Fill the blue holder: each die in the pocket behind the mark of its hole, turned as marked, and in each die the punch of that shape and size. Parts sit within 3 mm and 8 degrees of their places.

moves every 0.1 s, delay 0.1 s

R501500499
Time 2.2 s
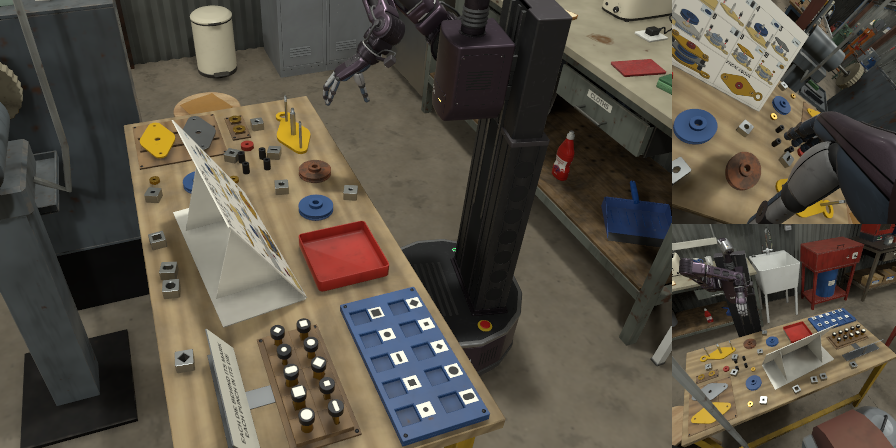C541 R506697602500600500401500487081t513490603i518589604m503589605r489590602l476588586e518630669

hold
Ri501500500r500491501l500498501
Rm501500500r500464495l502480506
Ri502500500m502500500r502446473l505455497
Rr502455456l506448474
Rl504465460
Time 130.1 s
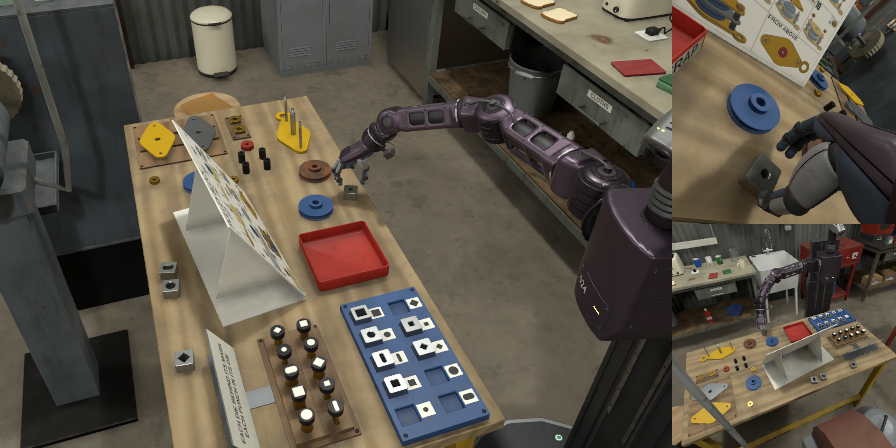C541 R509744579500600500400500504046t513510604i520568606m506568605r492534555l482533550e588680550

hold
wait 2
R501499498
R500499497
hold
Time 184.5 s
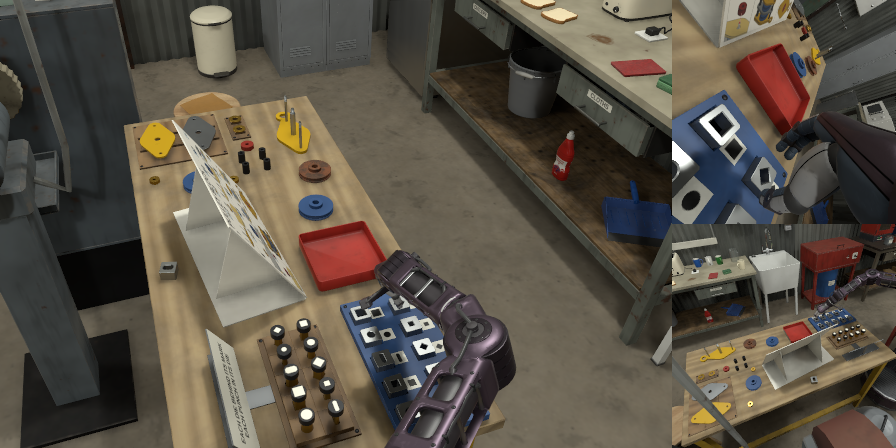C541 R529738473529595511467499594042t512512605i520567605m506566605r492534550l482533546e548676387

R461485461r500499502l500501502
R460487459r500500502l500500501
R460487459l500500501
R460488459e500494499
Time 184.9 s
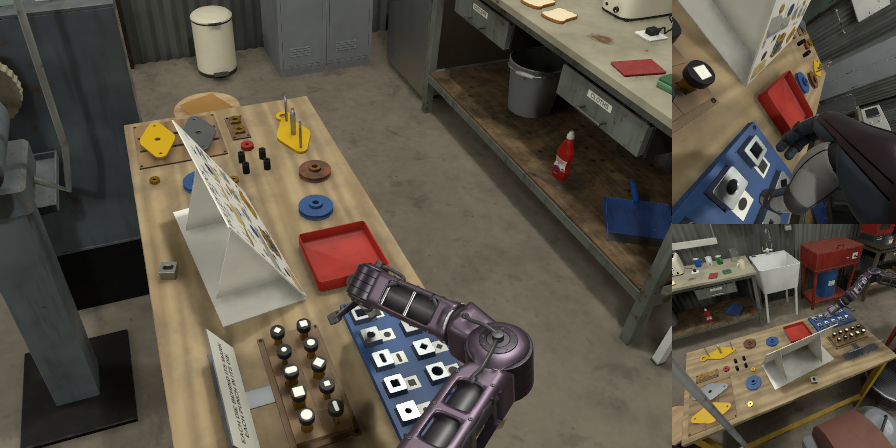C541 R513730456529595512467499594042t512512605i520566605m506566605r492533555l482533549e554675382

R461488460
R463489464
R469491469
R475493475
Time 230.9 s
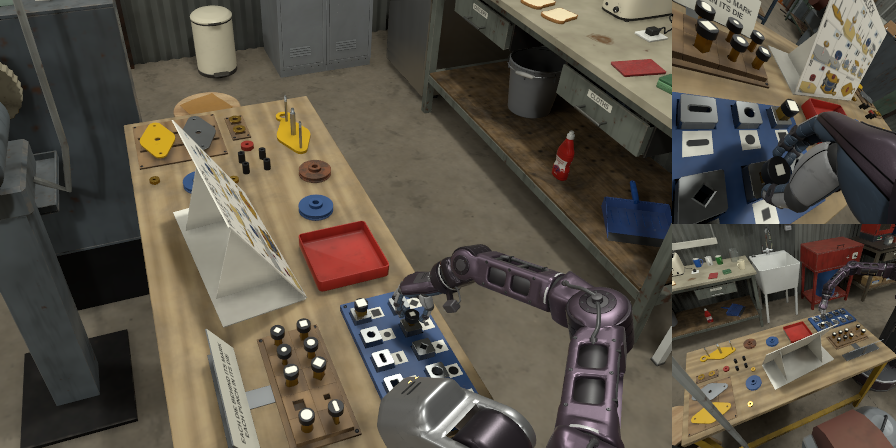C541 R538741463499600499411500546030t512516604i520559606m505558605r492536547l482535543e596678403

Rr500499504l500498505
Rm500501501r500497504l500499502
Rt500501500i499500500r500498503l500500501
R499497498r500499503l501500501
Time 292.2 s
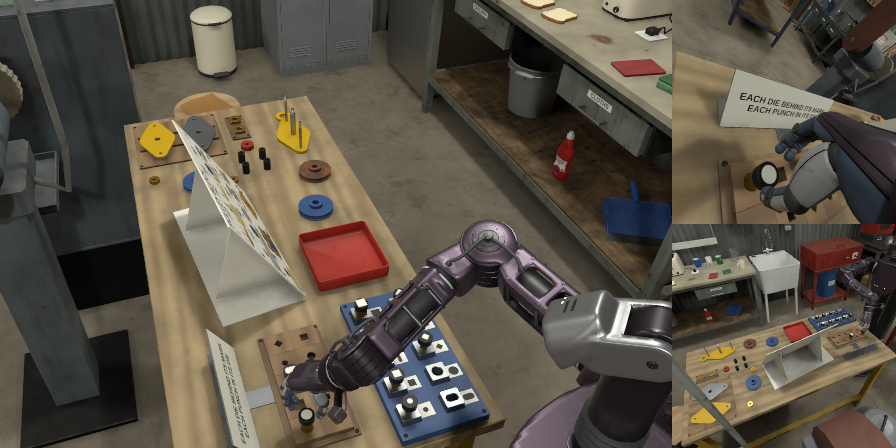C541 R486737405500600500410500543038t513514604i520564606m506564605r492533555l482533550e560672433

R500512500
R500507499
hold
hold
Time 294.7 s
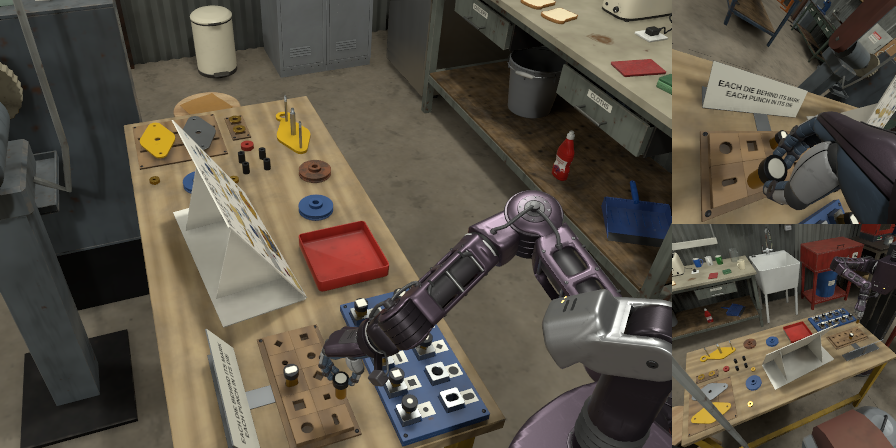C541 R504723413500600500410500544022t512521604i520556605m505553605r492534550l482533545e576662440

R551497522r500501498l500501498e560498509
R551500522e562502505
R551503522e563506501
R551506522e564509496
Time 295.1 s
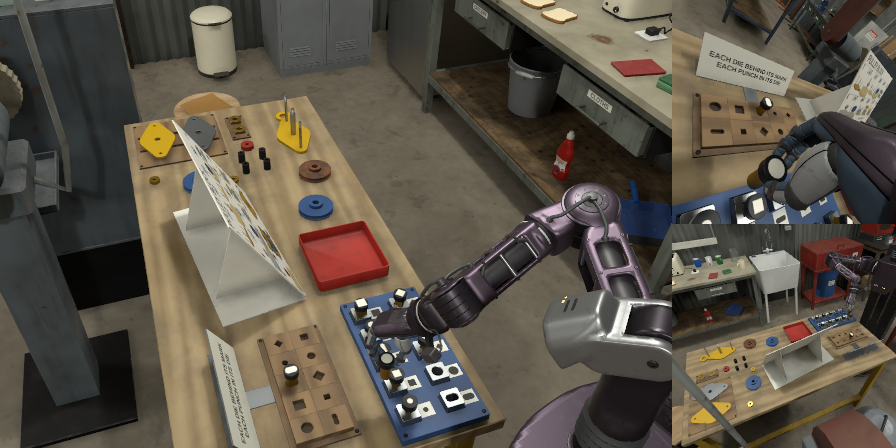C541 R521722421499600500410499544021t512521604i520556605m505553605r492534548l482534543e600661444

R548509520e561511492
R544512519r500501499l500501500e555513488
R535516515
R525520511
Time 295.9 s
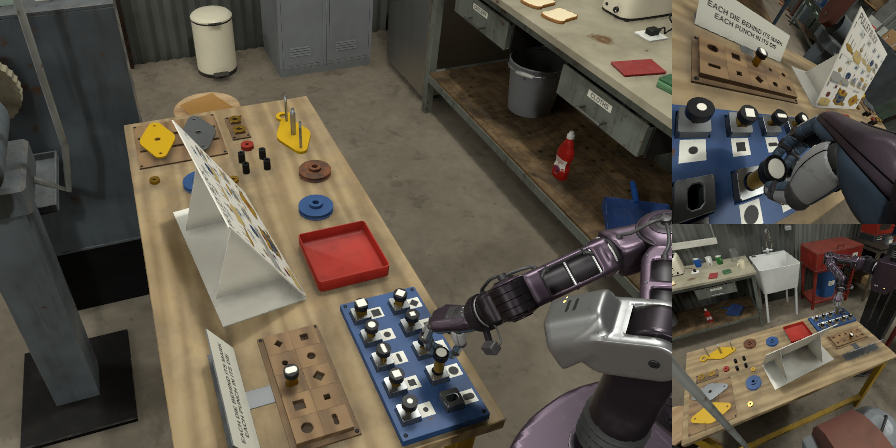C541 R548734433500600500410500544021t512521604i520556605m505553605r492535547l482535543e632671439

R499501499
hold
hold
hold
R499500501497499501500
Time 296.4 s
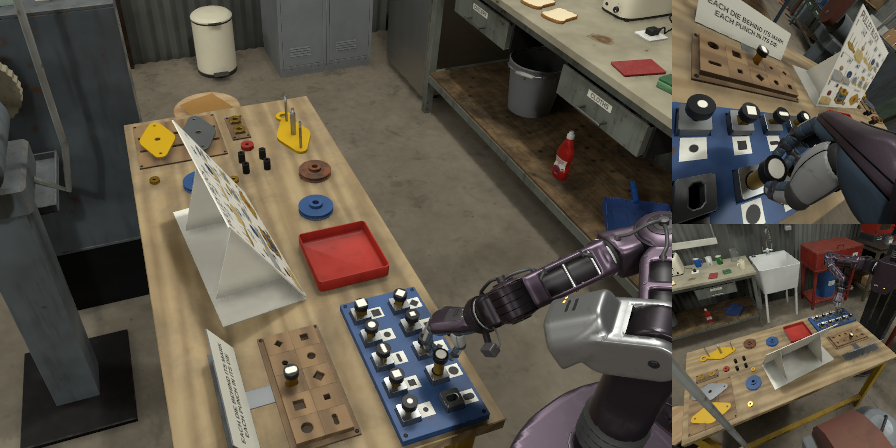C541 R548735433500600500410500544021t512521604i520556605m505553605r492535547l482535543e632671439

R499500502495499502500
R499501502
R499503500498500501500
R499505499
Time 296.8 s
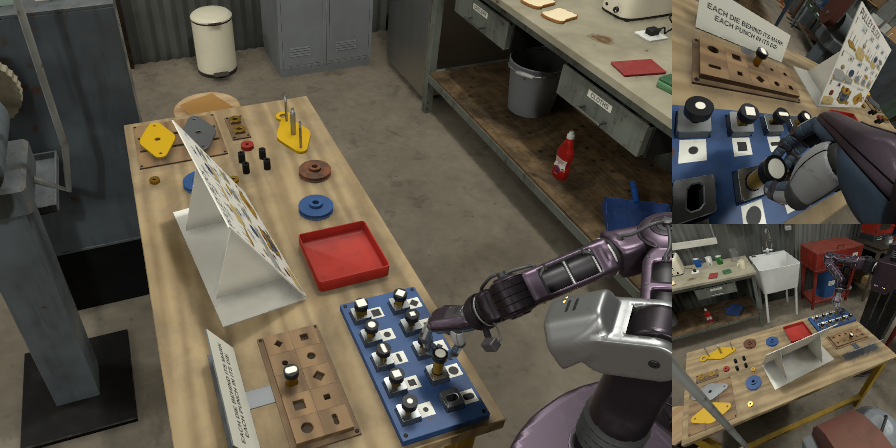C541 R548735434498600496410500544021t512521604i520556605m505553605r492535547l482535543e633672439

R499505499
R499505499
R499505499
R499505499
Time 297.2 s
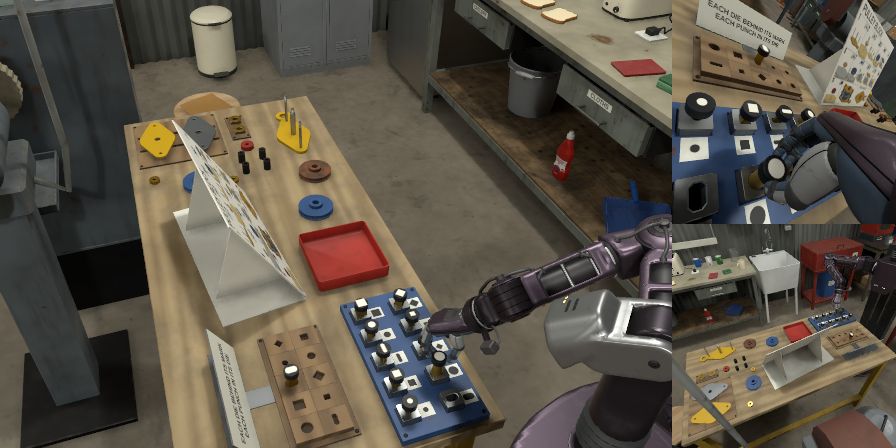C541 R548737434498600495410500544021t512521604i520556605m505553605r492535547l482535543e633673439

R500504499
R500504499t503518495r499501500
R500505499
R499505499
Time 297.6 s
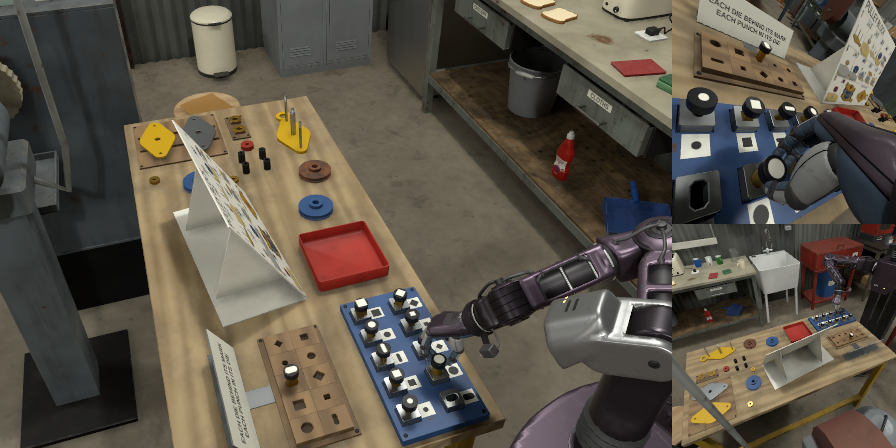C541 R548739434498600495410500544021t512521604i520556605m505553605r492536547l482535543e633674439

R499504499
R499502499
hold
hold
R499501499t501509498i499495499m500497499
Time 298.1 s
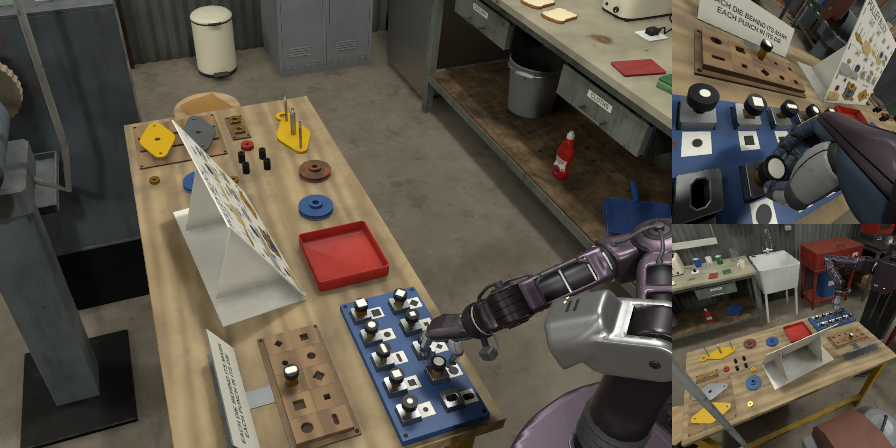C541 R548741434498600495410500544021t513521604i520556605m505553605r491536547l481535543e632675439

Rt501500500i500500501m500499500
Rt500498500i500502500m500502500
Rt500496500i500504500m500504500
Rt500494500i500508499m500511500r500500501l500500501
Rt500494500m500511500r500499504l501497503
Rt500498500m500507500r500499503l500499503
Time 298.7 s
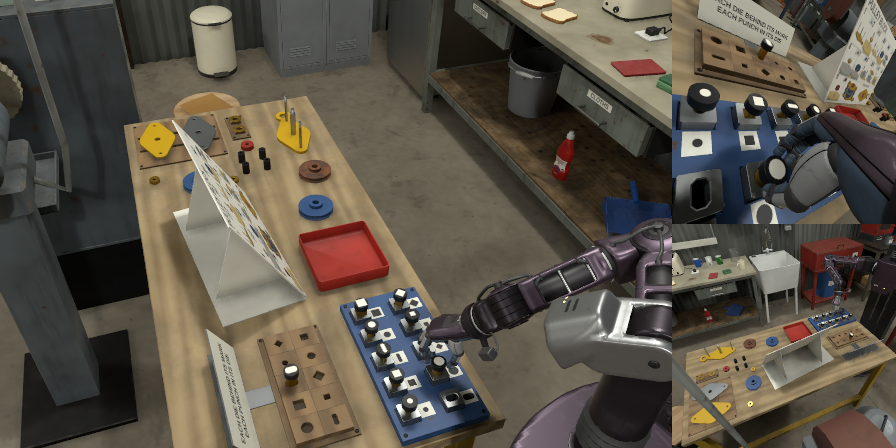C541 R548741434498600495410500544030t512516604i520560605m505557605r491536547l481535543e632675439

Ri500501500r500498505l501498504
Rr500500503l500499503
Rr500501503l501499503
R498495499r500500502
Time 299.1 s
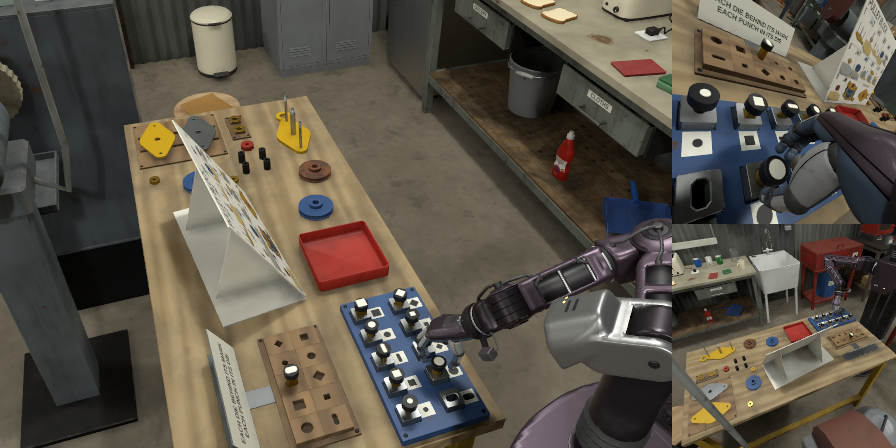C541 R548741434498600495410500544038t512514604i520564605m505564605r491534552l482533548e632675439

R496487499500499500500r500499502
R487480499501495500500l500500501e490484503
R476479497501490499500
R465483497501485499500
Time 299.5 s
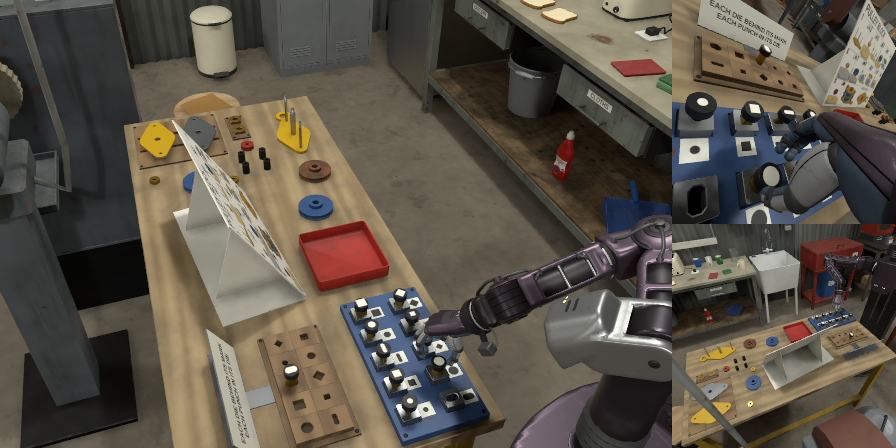C541 R547738434498600495410500543038t512514604i520564605m505564605r491534555l482533549e631672440

R458490496500481500500
R456494496501480500500
R458497496501480500500
R460498496501480500500
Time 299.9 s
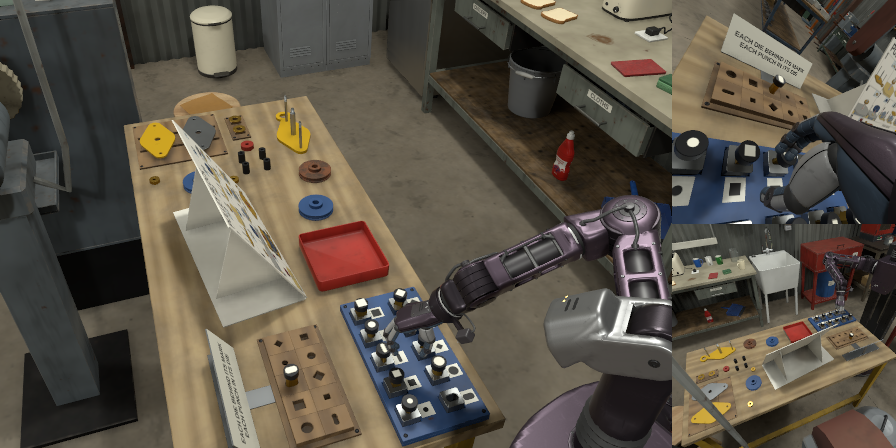C541 R531732433500600496402501519038t512514604i520564605m505564605r491534555l482533550e616666443

R461498496501479501500
R461498497501479501500
R462498497501479501500
R462499496501480500500
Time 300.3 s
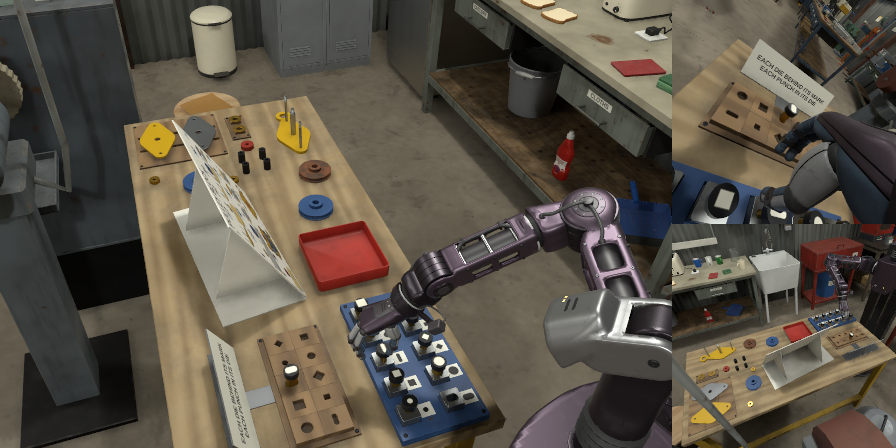C541 R515732432501600497400501491038t512514604i520564605m505564605r491534555l482533550e600664444

R462498495502480501500
R461498495502479501500
R460498496501479501500
R459499496501480501500
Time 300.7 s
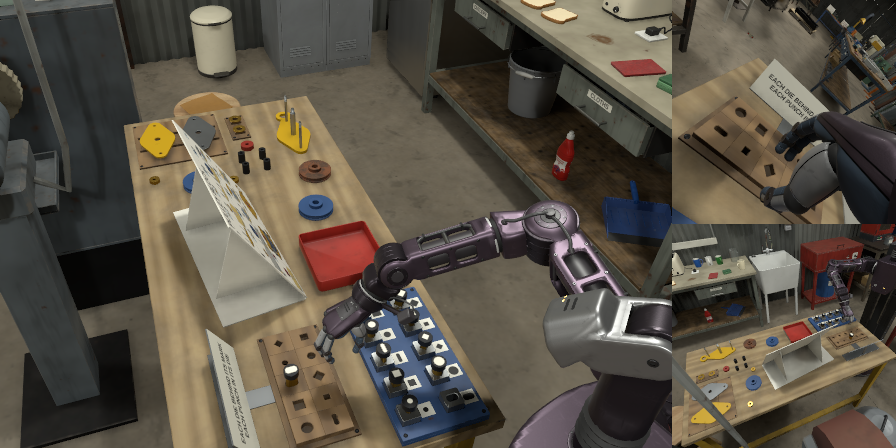C541 R500731430501600499407501464038t512514604i520564605m505564605r491534555l482533550e585671443

R458500496501481501500e451516483
R462503495501483501500
R468507496501486501500
R478512497501490501500
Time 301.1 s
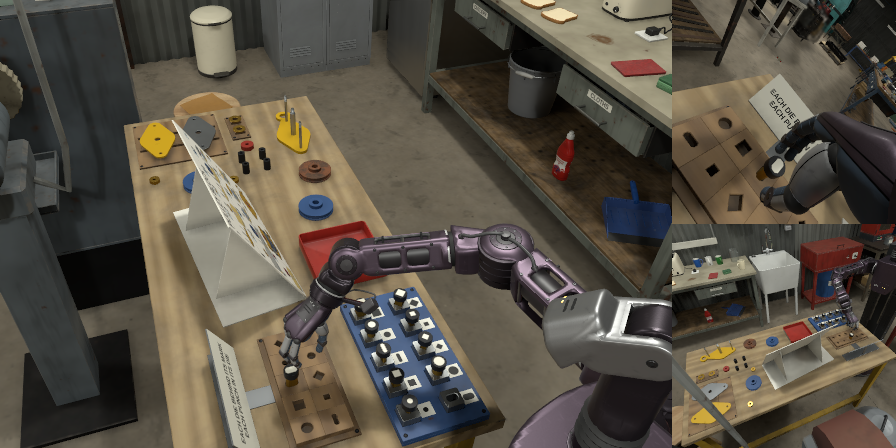C541 R484731429501600499419500441038t512514604i520564605m505564605r491534555l482533550e566678437

R487513498
R495510499501498500500
R499505499
hold
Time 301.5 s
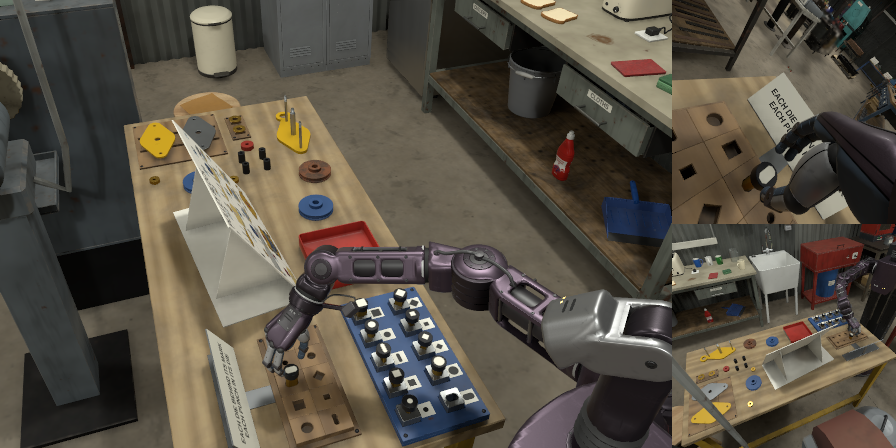C541 R478736428500600499425500434038t512514604i520564605m505564605r491534555l482533550e557683431

hold
hold
R500505499
R499511499501501501500
R499513499
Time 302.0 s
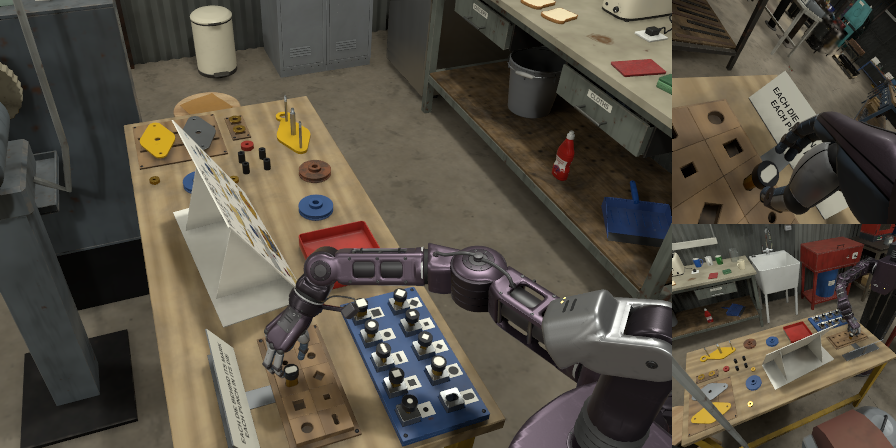C541 R478737428500600500425500433038t512514604i520564605m505564605r491534555l482533550e557684431

R500511499
R500507499
hold
hold
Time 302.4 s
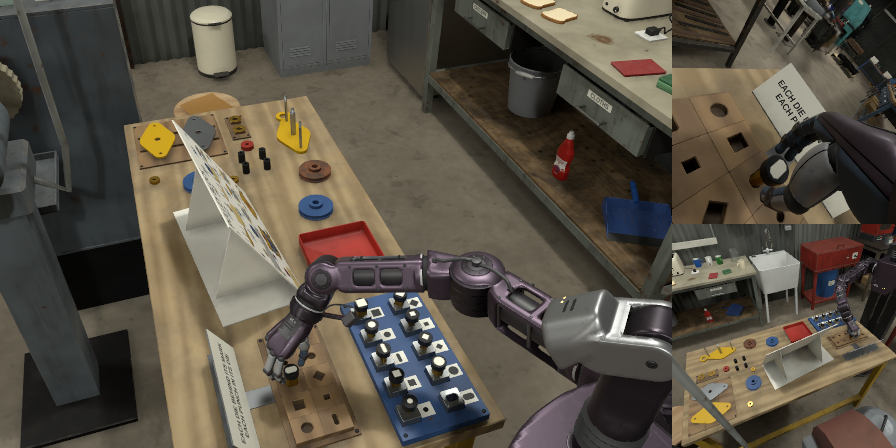C541 R478742428500600501425500434038t512514604i520564605m505564605r491534555l482533550e557687431

hold
Rt500505500i500495500m500496500
hold
Rm500496500
Rt500504500i500496500m500496500
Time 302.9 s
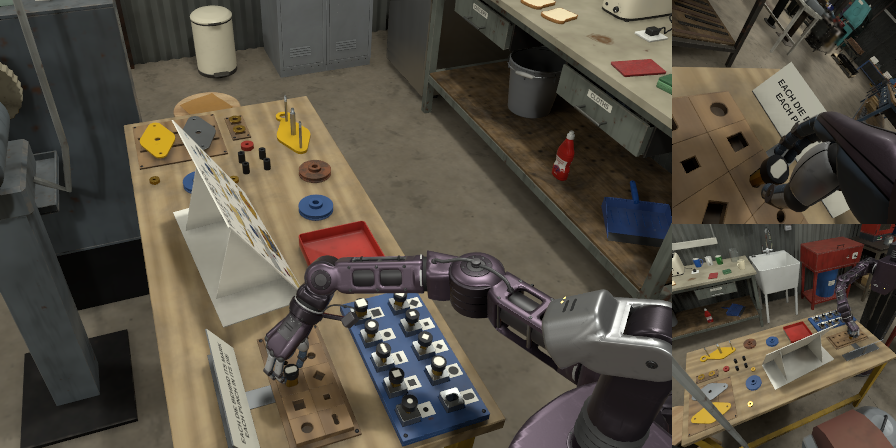C541 R478742428499600501425500434030t512518604i520560605m505561605r491534555l482533550e557687431

Rt500504500i500496500m500496500
Ri500496500m500496500
Rt500499500i499500500m500496500
Ri500501500m500496501
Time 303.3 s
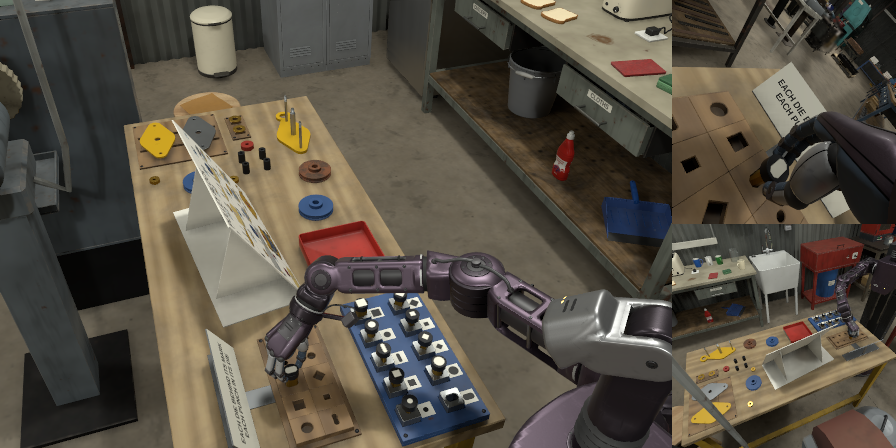C541 R478742428499600501425500434025t512520605i520557605m505557605r491534555l482533550e557687431

Rm500496500
Rt501505499i500497499m500499499
Rt501510498i499495499m500498498r500500499l500501499
Rr500500497l501500498
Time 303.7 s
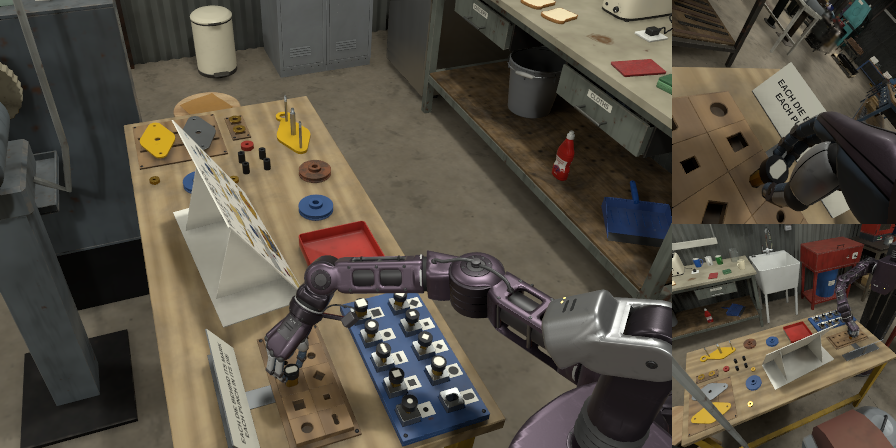C541 R478742428499600501425500434025t513519604i520557605m505555605r491534555l482533550e557687430

R501494499t500509498i499495499m500497499
R501485498t501510498i499494499m500496499l501500498
R505474498t501512497i499493498m500495498r500500498l501500498
R511464497r500500498e515474512
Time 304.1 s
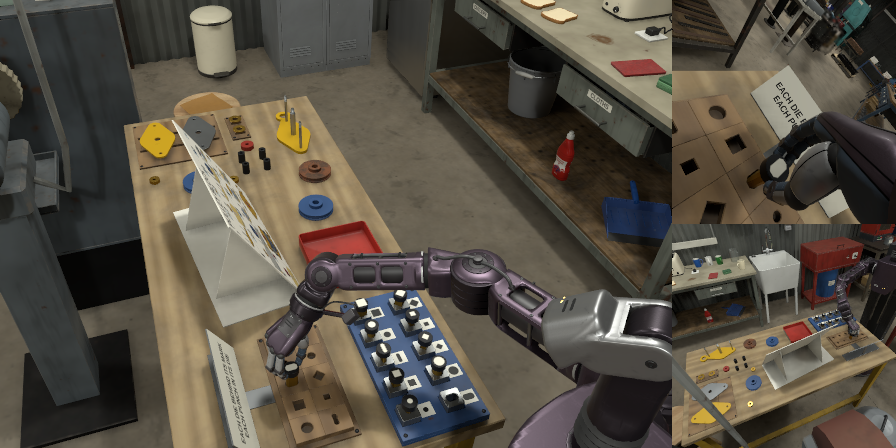C541 R478738428499600501425500434023t512521604i520557605m505555605r491534552l482533547e558686431

R523463496t501513497i499492498m500494498r500500498l500500498
R537468494t501515496m500494498r500500498l500500498
R548476492t501517496i499491498m500493498r500500498
R556484491r500501498l500501498
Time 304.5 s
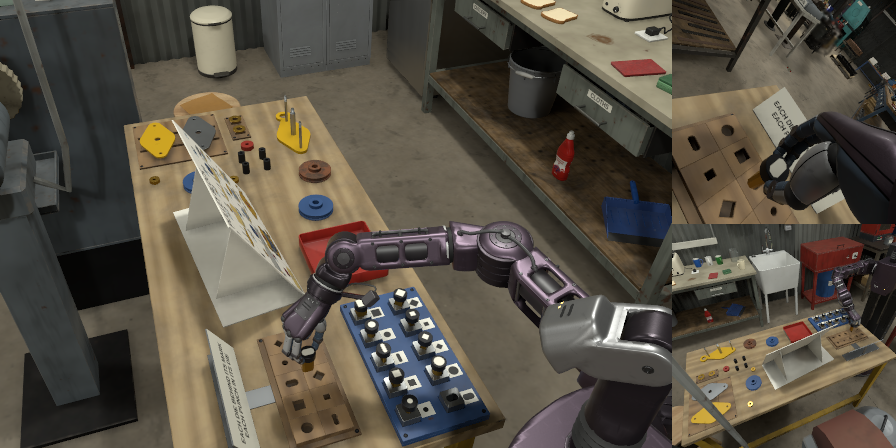C541 R488726427499600501425500434022t512521604i520557605m505554605r492533550l482533545e568676437

R559490490499500499500i499490497m500492497r500501498
R560494490t502517495e559491512
R560497490e557491507
R561500490
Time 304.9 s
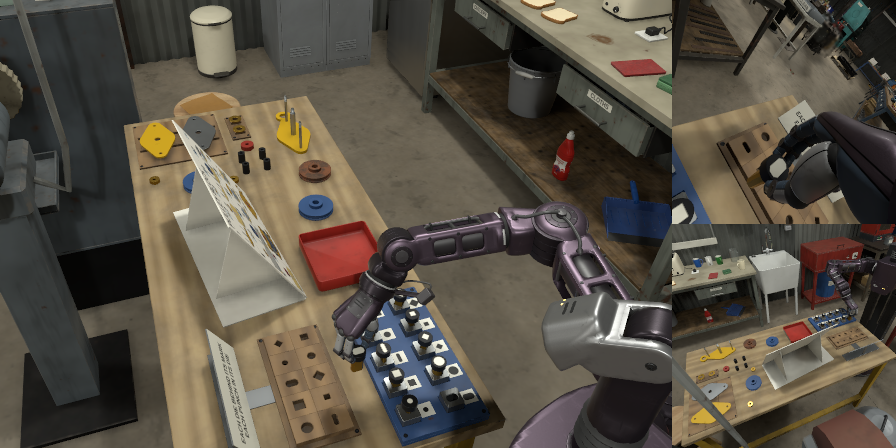C541 R511722424499600501425500434022t512521604i520556605m506554605r492534548l482534544e590671444

R560504490
R559505491
R557509491
R554511491e554506487
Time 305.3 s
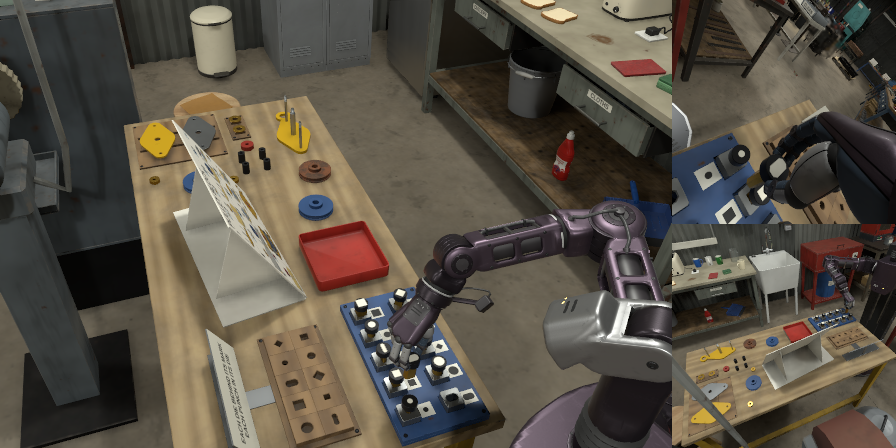C541 R532723421499600501425500434022t512521604i520556605m506554605r492534548l482534543e613670444

R546515492e546508487
R534520494e532509489
R520521496
R510519497
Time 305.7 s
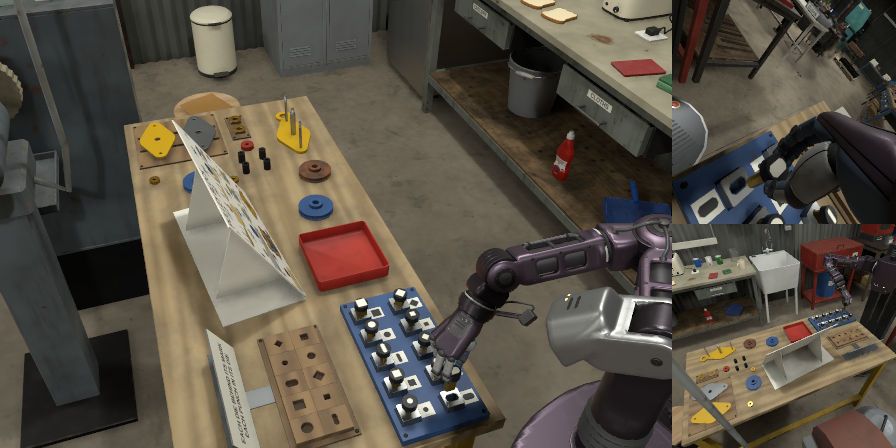C541 R551730419499600500425500434022t512521604i520556605m506554605r492534548l482534543e631673440

R503511498
R501505499
hold
hold
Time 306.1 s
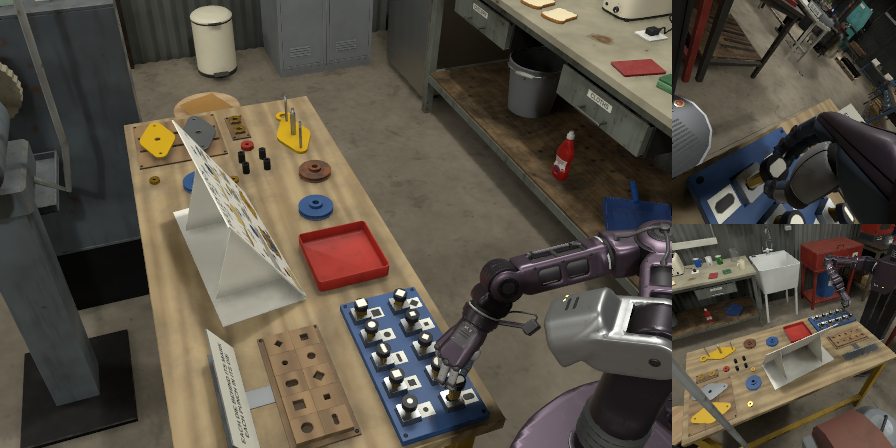C541 R553734418500600500425500434022t512521604i520556605m506554605r492534548l482534543e633676439

hold
R499500499
R497500500499502499500
R496501501498503499500
R497502501498503499500
R499504500
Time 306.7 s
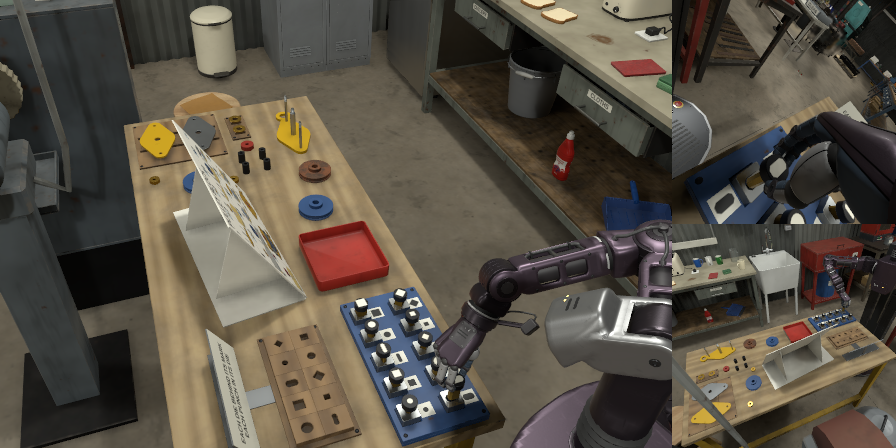C541 R552735419501600499423500436022t512521604i520556605m506554605r492534548l482534543e632676439

R500505499
R499505499
R499504499
R499504499
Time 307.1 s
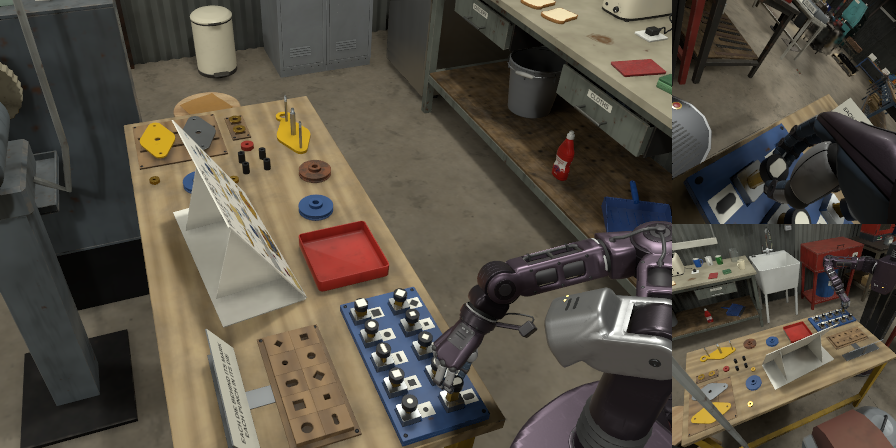C541 R552736419501600498423500437022t512521604i520556605m506554605r492534548l482534543e632677439

R500505499
R500505499
R500505499
R499505499
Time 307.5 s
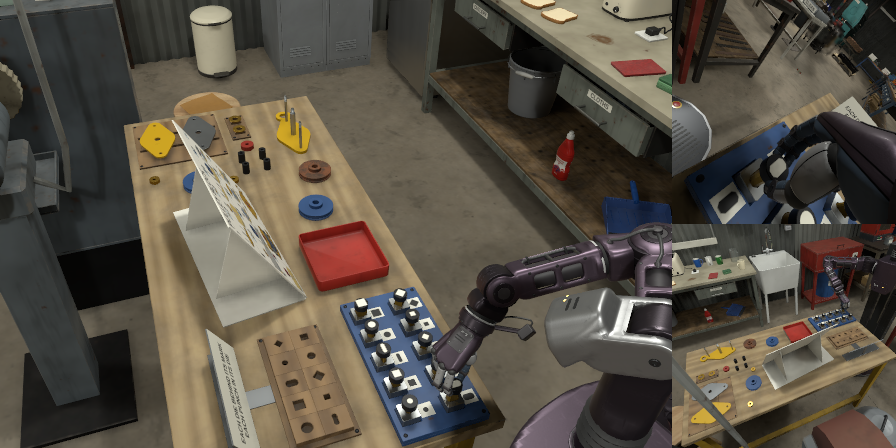C541 R552738419501600498423500437022t512521604i520556605m506554605r492534548l482534543e632678440

R499505499t503517495m499493497r500501499l500501499
R500505499
hold
hold
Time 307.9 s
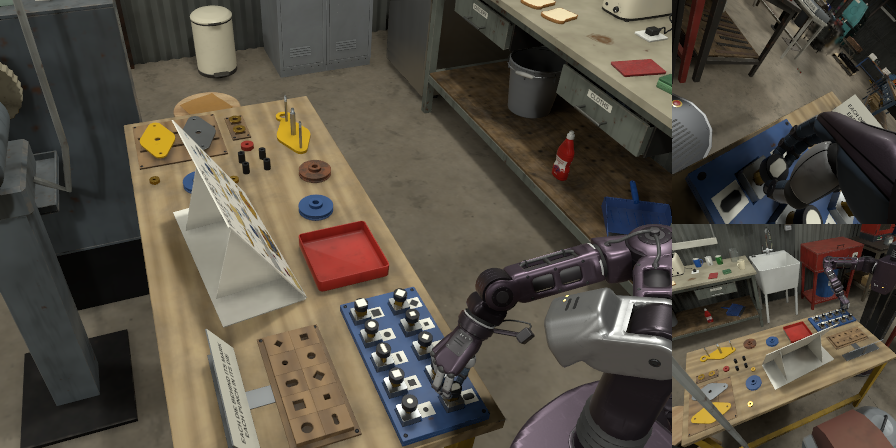C541 R552741419501600498423500437022t513521604i520556605m505554605r492535547l482535543e631679440

hold
R499500499t501509498i499495499m500497499
Rt500501500i500499500m500499500
Rt500498500i500502500m500502500
Rt500496500i500504500m500504500
Rt500494500i500508500m500509500r500500501l500500501
Rt500494500i500506500m500509500r500499505l500498504
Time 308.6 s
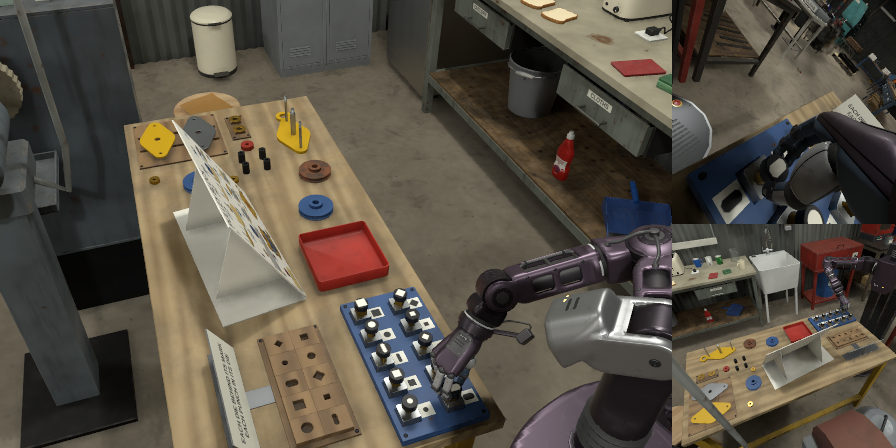C541 R552741419501600498423500437026t513519605i520559605m505556605r492535547l482535543e631679440

Rt500497500m500506500r500499504l500499503
Rl501499505
Rr500500502
Rl501499503
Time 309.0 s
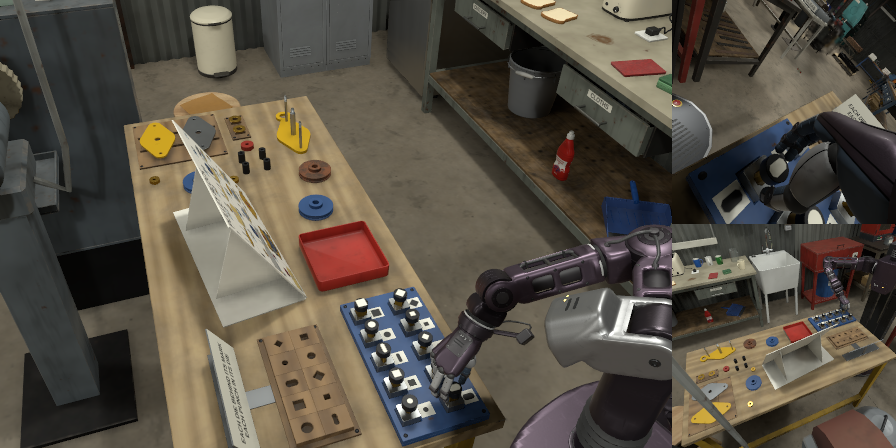C541 R552741419501600498423500437038t513514605i520564605m505564605r492534551l482534546e631679440

R500495499r500500502l500499502
R500488498r500500502l500500501
R503479496l500500501
R506471492r500500502
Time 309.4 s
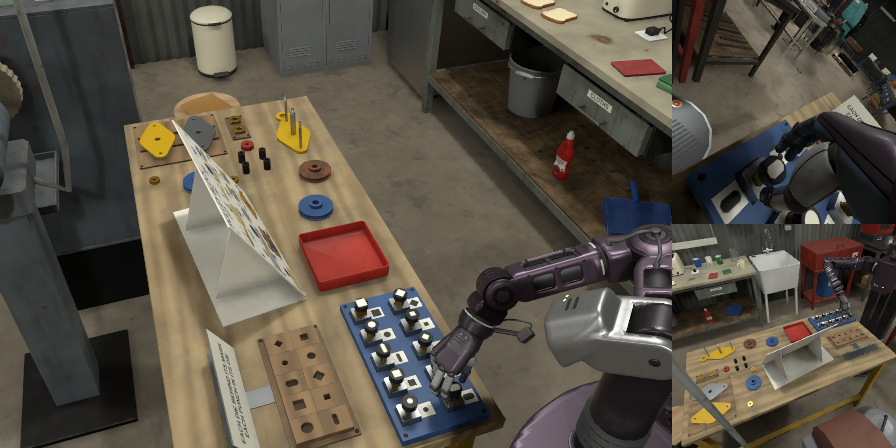C541 R552740419501600498423500437038t513514604i520565605m505564605r492534553l482533549e632678440

R510464488
R513461485
R513463484
R512467485e515487491
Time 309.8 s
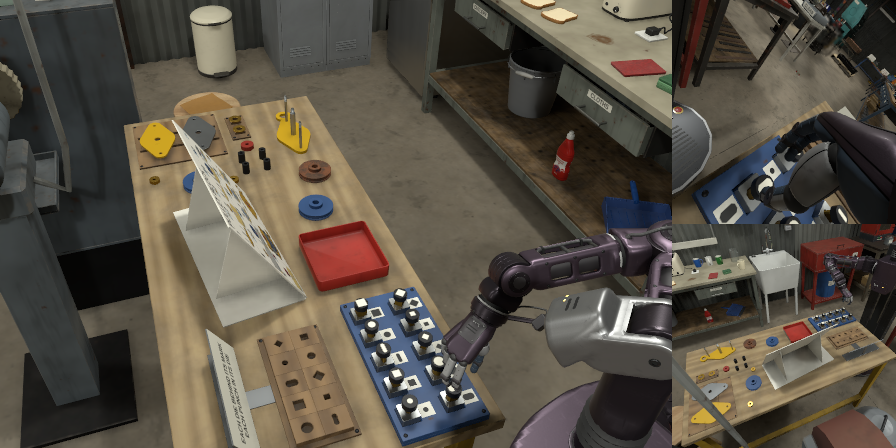C541 R556726415501600498422500437038t513514604i520565605m505564605r492534555l482533550e637674437

R510474488
R507480491
R504487494
hold
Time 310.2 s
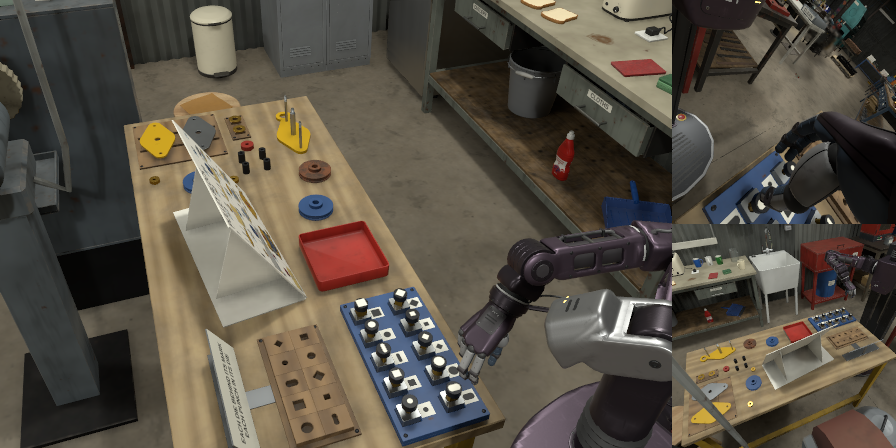C541 R560716411501600499422500437038t513514605i520565605m505564605r492534555l482533550e642670434

hold
hold
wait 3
R499500500
hold
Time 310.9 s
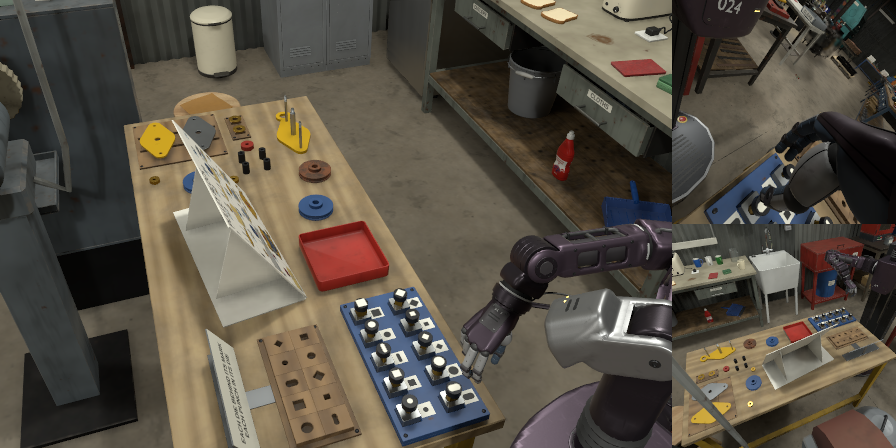C541 R561714410501600498423500437038t513514605i520565605m505564605r492534555l482533550e642669434

hold
hold
hold
hold
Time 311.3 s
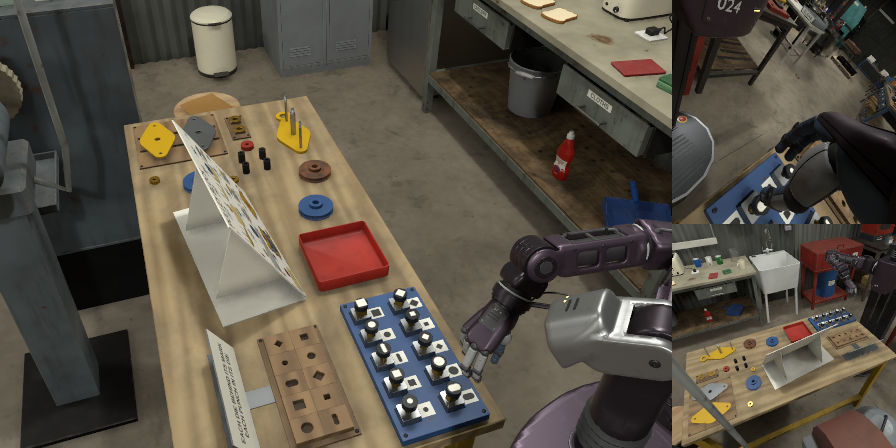C541 R561714410501600498423500437038t513514604i520565605m505564605r492534555l482533550e642669434

hold
hold
hold
hold
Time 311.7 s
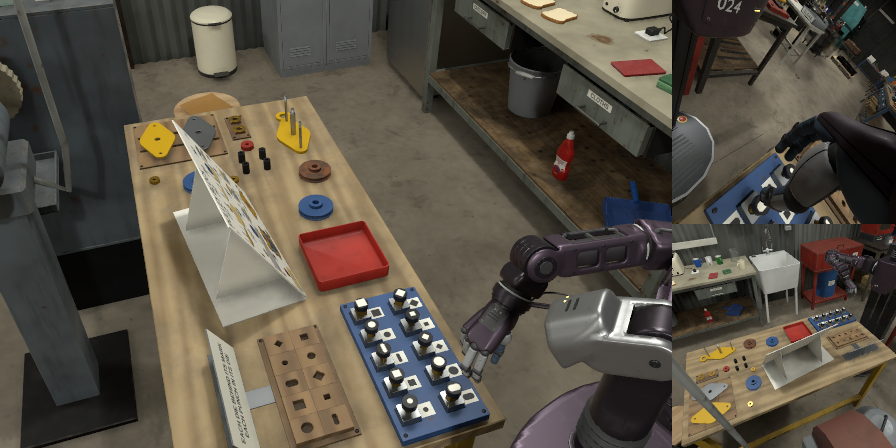C541 R561714410501600498423500437038t513514604i520565605m505564605r492534555l482533550e642669434

done
